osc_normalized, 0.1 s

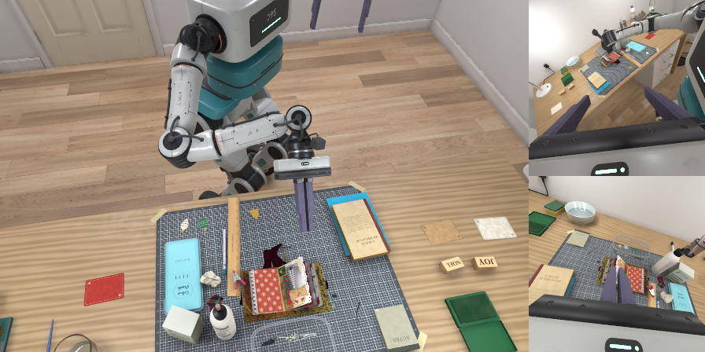R 563 -449 916, 51 -59 -63, -67 -73 13, 5. L 340 50 1122, 26 -74 -62, -97 -20 -16, 128. Camera 722 -847 1672, -35 49 -80, 82 58 0

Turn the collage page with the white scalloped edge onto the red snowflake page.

[0.084, -0.004, -0.093, -0.030, 0.021, -0.042, 1.00, 0.000, 0.000, 0.000, 0.000, 0.000, 0.000, -1.00]
